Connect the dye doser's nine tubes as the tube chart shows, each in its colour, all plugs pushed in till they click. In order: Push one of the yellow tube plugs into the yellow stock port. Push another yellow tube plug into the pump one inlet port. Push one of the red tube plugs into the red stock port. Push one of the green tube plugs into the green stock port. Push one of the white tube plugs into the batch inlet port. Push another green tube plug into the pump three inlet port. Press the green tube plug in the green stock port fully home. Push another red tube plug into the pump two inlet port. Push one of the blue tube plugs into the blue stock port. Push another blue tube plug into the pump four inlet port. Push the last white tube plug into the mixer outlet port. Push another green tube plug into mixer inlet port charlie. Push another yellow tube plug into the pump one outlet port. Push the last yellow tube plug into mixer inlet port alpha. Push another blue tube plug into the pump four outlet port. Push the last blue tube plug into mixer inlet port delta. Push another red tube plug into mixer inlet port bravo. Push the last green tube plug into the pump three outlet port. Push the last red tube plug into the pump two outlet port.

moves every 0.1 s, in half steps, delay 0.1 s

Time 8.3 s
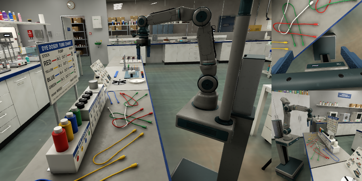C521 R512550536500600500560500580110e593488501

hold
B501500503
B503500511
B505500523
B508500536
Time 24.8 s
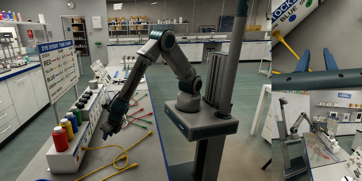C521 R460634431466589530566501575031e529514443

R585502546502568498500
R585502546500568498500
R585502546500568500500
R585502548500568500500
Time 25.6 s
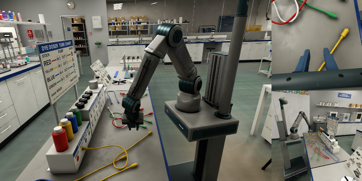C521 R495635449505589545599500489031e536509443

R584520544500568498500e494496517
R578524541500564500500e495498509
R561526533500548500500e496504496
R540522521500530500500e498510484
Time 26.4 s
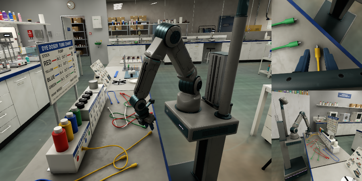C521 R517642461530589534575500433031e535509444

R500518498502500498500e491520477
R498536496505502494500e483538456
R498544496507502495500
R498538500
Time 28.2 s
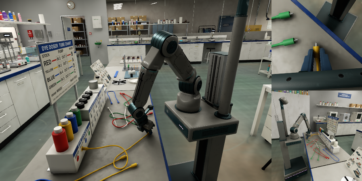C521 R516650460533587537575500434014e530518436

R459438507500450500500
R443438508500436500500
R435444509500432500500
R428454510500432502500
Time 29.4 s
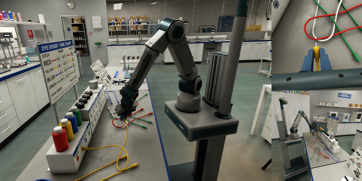C521 R474629466474588540583500555014e540504449

R414504510498432500500
R416514513500432500500
R418524511500432500500
R424538510498434500500
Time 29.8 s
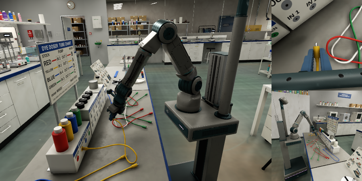C521 R457630468460589523549499587014e533505455

R429544508498436500500
R437544509498444500500
R443538506500454500500
R457526505500472500500
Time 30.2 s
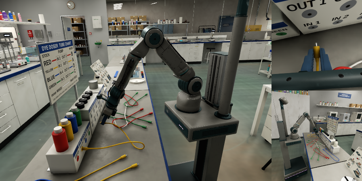C521 R443639470455589504508500600014e519512465

R472514501
hold
R496500500
hold
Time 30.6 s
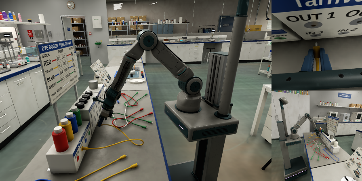C521 R438641470454589500500500600014e513515472

hold
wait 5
R492500499500498500500
R482500500
R476502501
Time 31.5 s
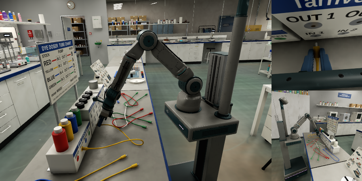C521 R437641470454589500500500600014e513516473

R478500501
R480500500
R480498500e488508537
R476498501e486512537
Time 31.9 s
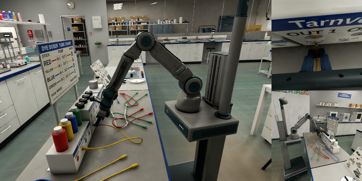C521 R433642470455589500499500600014e510517479

R472498501e487512527
R472500501e491510509
R482500500e496506496
R490500499e502498480
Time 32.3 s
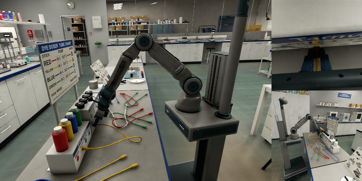C521 R431642470456590500499500600014e508519486

R500500500e507492471
R502500500e507492473
Re504496484
R502500500
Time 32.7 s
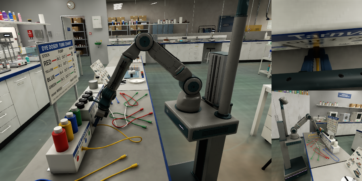C521 R431642470455589500499500600014e509518483

hold
hold
R502500500500500500514
hold
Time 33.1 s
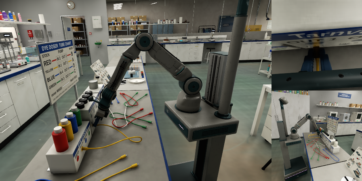C521 R431642470454589500499500600014e509518482

hold
hold
R500496500
R502478500
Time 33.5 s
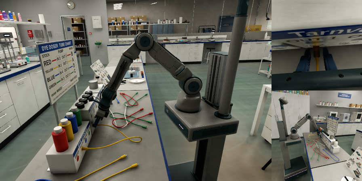C521 R431642470454589500499500600028e509518482

R508462503
R521462508500508500503
R537474514498520500500
R558486525500540498500
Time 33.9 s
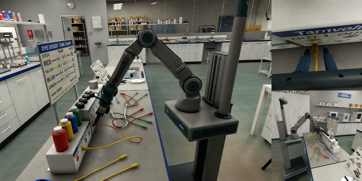C521 R434635472454589501503500600031e513514485

R574492539500556500500
R581496547500564500500
R583500548500566500500
R583502552500568500500
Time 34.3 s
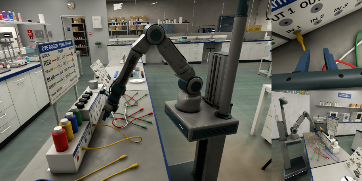C521 R449634479458589518540500592031e522508470

R583502550500566500500
R583502550500566498500
R585504550500566498500
R583504550500566498500
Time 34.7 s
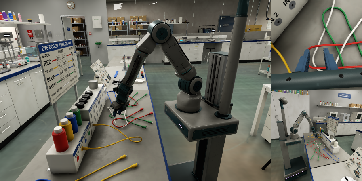C521 R466634489471589534577501564031e527506463

R583504548500566500500
R583502548500564500500
R583502548500564498500
R583502548500566498500
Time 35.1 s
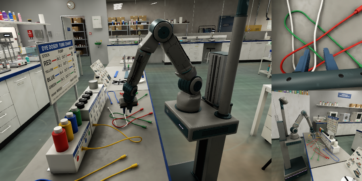C521 R483634499489589544597501523031e530504463

R583504550500566498500
R583504550500564498500
R583502548500564500500e496496534
R583502548500566500500
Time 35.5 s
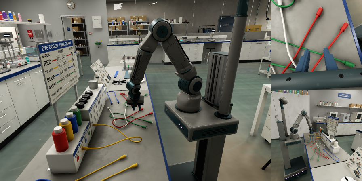C521 R500635508510589544597500478031e530503467

R583502548500566500500
R583506548500564498500
R579508545500560498500
R562512535500546500500
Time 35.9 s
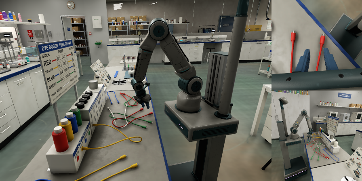C521 R517636518529589535577500437031e529502474

R540512523500528500500
R519508510500514500500
hold
hold
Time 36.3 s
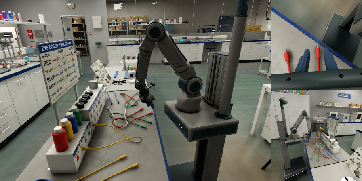C521 R524638522535589529564500423031e526504479

hold
R493518493498498502500
R487538486496500504500
R485552486495500506500
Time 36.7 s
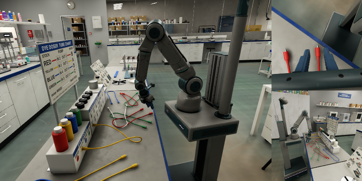C521 R524640521534590528564500423031e525504479

R489554491495500507500
R502544500495500506500
R511532509496500504500
R513518512
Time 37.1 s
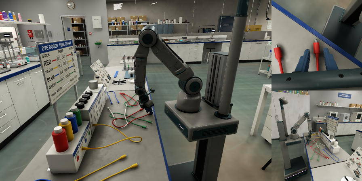C521 R522650520531592526564500423031e516511480

R507510507
R504504502
hold
hold
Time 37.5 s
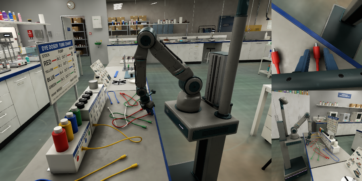C521 R524652521530592525564500423031e514513482

R500498500500500500469
hold
hold
hold
hold
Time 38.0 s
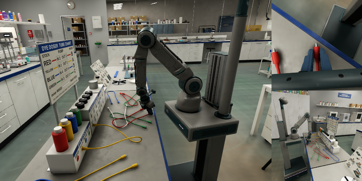C521 R524652521530592525564500423014e514513482

hold
R485496488500498500500
R470488477500496500500e514490485
R467472472500492500500e528476483
R476456477500490500500e542464487
R486442484500488500500e558454488
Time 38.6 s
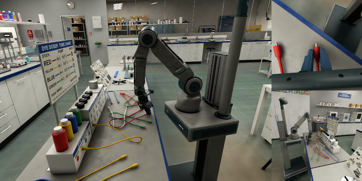C521 R520650518530592525565500424014e517511480

R492434481500486500500e572450490
R488430460500480500500e580450483
R483430436502476500500e581454475
R478432413502474498500e581460475
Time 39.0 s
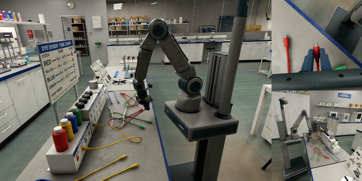C521 R517636513526592529574500432014e531501477

R473432400500472498500
R472432394500472498500
R470434392500472500500
R470436390500470500500
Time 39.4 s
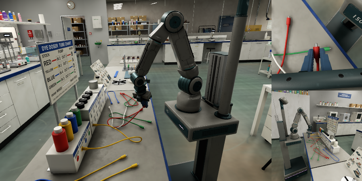C521 R511622493520592534585500448014e547494473

R472438390500470498500
R477440387500472498500
R481444383500472500500
R487448382500470500500
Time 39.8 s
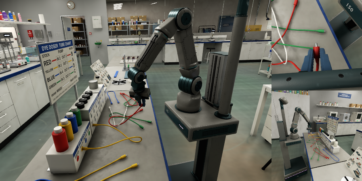C521 R506609471513591538594500467014e555491470

R491452380500470500500
R496456379500470500500
R500460377500470500500
R506464376502470500500
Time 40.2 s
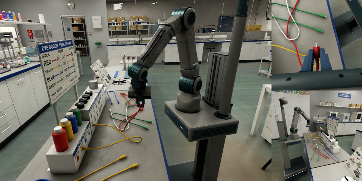C521 R503599446505591541599500487014e557492465

R508466376500472500500
R512468375500472500500
R516470375500470500500
R520474373500470500500
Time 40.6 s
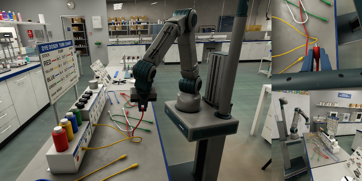C521 R505592421497591541600500507014e556495456

R522478376500470500500
R523482386500474500500
R522486398500476500500
R521488406500478500500
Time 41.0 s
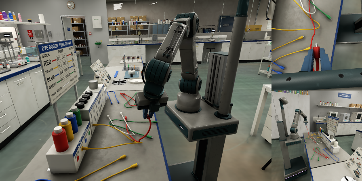C521 R509587396488591541596500528014e555500444

R521488406500478500500
R521488406500478500500
R519490406500478500500
R517490405500478502500
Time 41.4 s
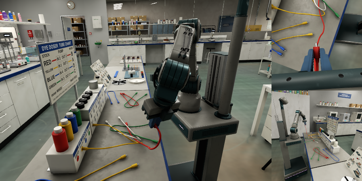C521 R513585377482590539591500542014e555507433

R515492403500476502500
R513494401500476500500
R509498404500478500500
R501502420498482500500
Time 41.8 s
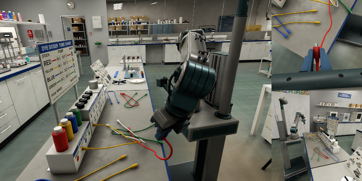C521 R516583357476590536583500556014e555519420

R493506439498486502500
R490506463500490500500
R490506479500494500500
R493504491
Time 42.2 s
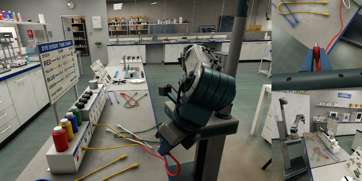C521 R516584343472590533576500565014e555532409

hold
hold
hold
hold
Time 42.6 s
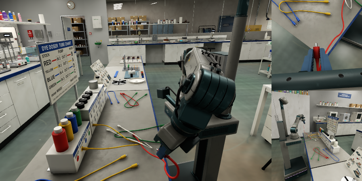C521 R515584342472590533575500566014e555534408

R483510512500494500500
R463524528500488500500
R438540549500482500500e468448549
R423552560500476500500
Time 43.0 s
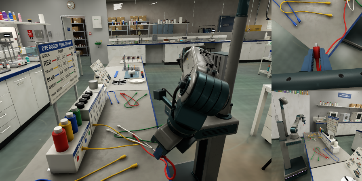C521 R511587345470590532573500569014e553530411

R414558567500472500500
R412558566500472502500
R414556567500472502500
R414558567500472500500
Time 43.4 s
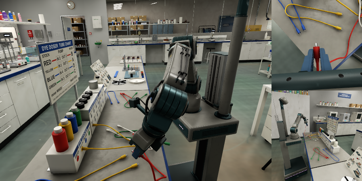C521 R495598358465590526559500580014e546521422

R412558566500472500500
R412558566500472500500
R414558567500472502500
R416558567500472502500
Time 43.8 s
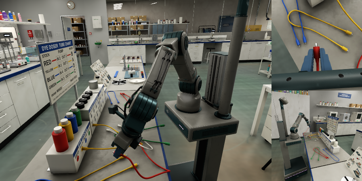C521 R477610371460590519542500591014e539518430

R416560565500472500500e450506535
R416562565500472500500e444514534
R418568563500472500500
R421570561500472502500
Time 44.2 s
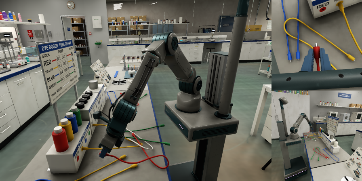C521 R460622385457590511524500597014e529519436

R421572557500472502500
R423572554498474502500
R435556541498482500500
R451534527500490500500
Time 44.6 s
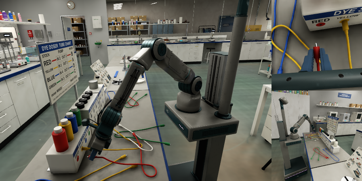C521 R444637397455589502504500600014e518525441

R473512511
R490504503
hold
hold
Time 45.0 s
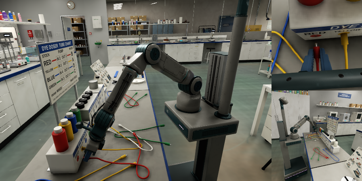C521 R437642400455589500500500600014e513530444

R490500499500500504500
R480498500
R476500501500498504500
R477500503
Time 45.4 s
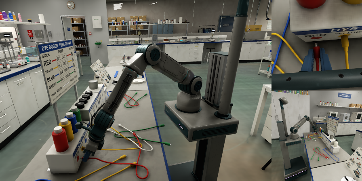C521 R436642400454589500500500600014e513530443

R480498502
R480498500
R476498499
R472498499
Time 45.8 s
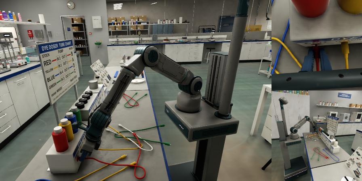C521 R432642400454589500499500600014e510532444

R472498499
hold
R490498499500500504500
R500498500
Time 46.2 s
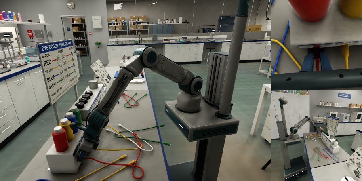C521 R431642400455589500499500600014e509534445

R502498500
hold
R502498500
hold
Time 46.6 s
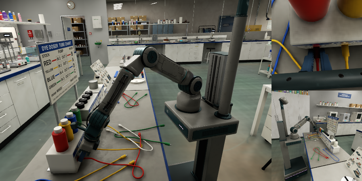C521 R431642400453588500499500600014e510533444

hold
hold
hold
R500498500500500500514
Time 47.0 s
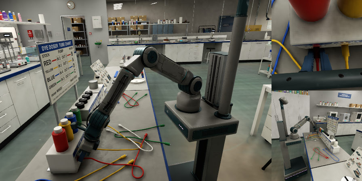C521 R431642400453588500499500600014e510533444

hold
hold
R502500500
R502496500
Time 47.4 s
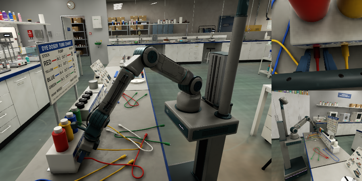C521 R431642400453588500499500600028e510533444

R504478500
R510462503500502500500
R521462508500510500503e519468510
R538474520500520500500
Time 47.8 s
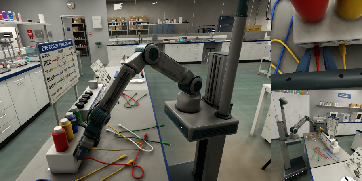C521 R432637401453588500500500600028e512530445

R562486539500540500500
R584492558500558500500
R595498565500568500500
R597502569500570498500
